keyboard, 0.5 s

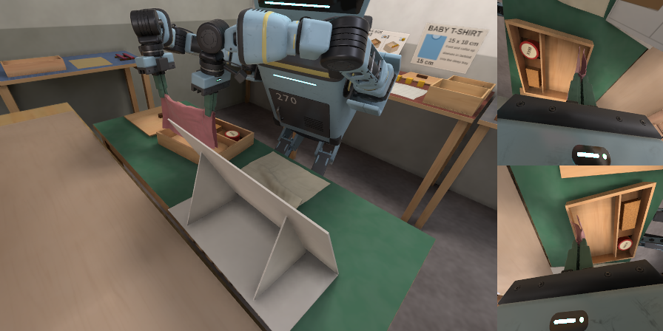R -276 306 826, 11 99 -8, 59 0 81, 2. L -103 307 699, -11 99 8, -57 0 -82, 2. Base. Camera 1286, 3 58 81, 100 -5 0

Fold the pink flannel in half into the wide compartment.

R> x2 L> x2
